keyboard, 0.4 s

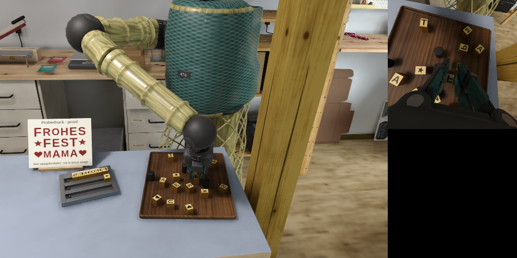R 37 571 799, 2 87 50, 100 0 -5, 22. Base. Camera 1460, 2 47 88, 100 -4 0

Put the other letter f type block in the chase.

> x22
